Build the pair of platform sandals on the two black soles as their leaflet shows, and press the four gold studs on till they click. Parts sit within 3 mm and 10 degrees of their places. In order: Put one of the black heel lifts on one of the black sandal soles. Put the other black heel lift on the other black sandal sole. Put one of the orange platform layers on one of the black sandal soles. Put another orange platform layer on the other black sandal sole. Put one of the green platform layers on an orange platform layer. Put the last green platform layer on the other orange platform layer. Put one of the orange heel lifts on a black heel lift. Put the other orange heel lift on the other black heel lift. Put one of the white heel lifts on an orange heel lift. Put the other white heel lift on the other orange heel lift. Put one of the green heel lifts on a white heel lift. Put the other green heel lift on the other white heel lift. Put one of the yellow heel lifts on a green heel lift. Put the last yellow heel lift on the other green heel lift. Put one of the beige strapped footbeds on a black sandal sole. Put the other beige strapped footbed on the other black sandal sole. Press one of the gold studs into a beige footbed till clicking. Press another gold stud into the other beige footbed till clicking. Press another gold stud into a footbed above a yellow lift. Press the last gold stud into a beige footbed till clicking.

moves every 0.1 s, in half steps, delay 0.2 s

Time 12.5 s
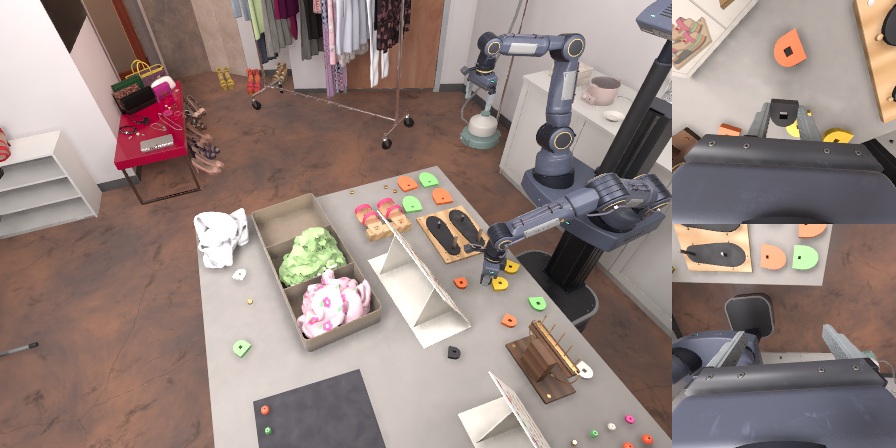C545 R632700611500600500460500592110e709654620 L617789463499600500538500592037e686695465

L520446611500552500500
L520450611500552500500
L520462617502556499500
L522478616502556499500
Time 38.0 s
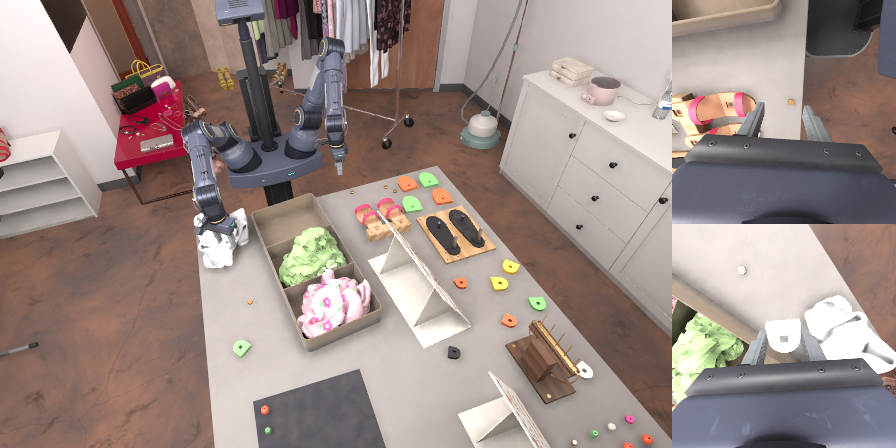C545 R384757490500600500407500537046e361686565 L488763598500600500482500598055e489656660

B491475500
B487465500
B483457501
B480448501
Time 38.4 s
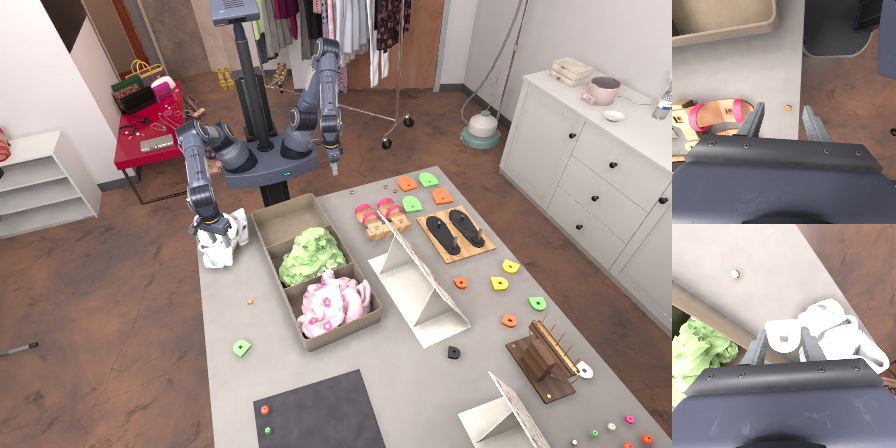C545 R377757490500600500407500537046e355686565 L481763598500600500482500598055e483656660

B479443501
B478439500
B476436501
B475435501
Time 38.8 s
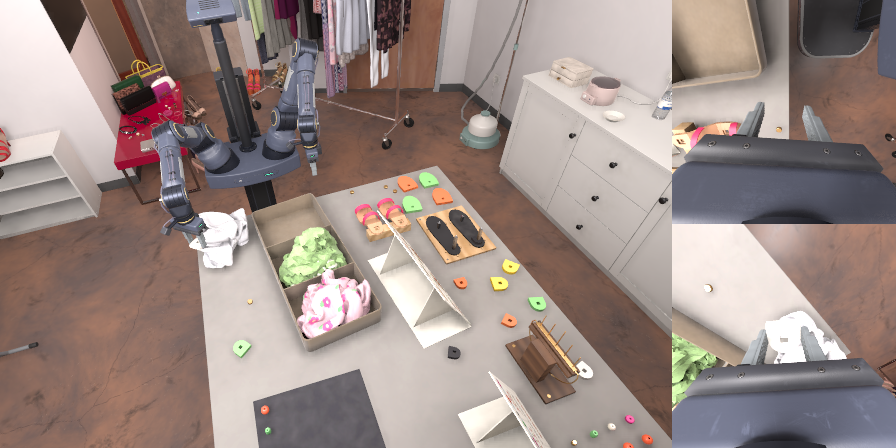C545 R357757492500600499407500537046e333686566 L460763600500600500482500598055e461656662

B476436501
B478439500
B480445500
B481450500
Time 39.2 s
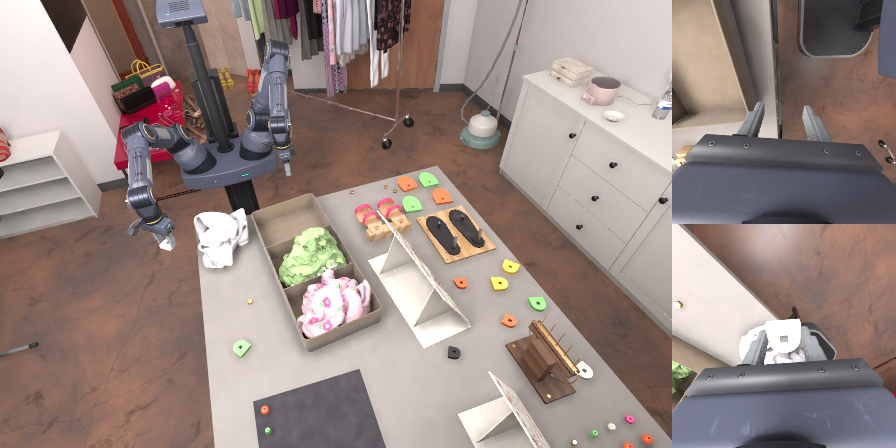C545 R328757494500600500407500537046e305686568 L431763602500600500481500598055e432656664

B484459501
B488469501
B492477500
B496488500
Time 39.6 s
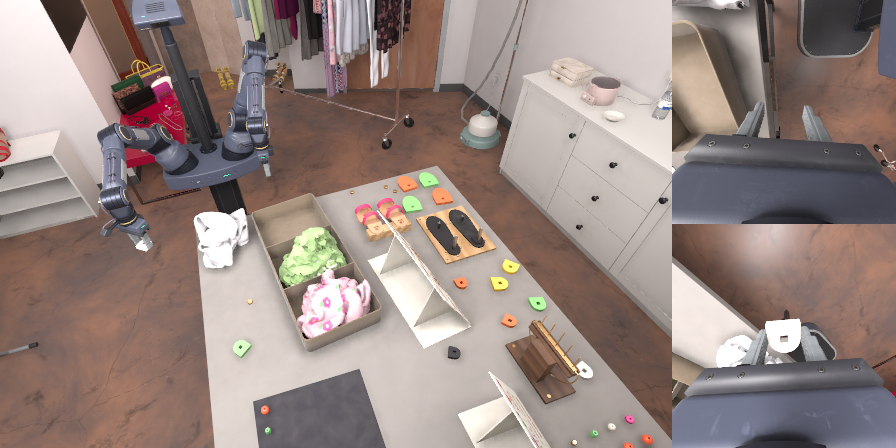C545 R305757495501600500407501537046e282686569 L408762603501600500481500598055e409656665

hold
hold
hold
hold
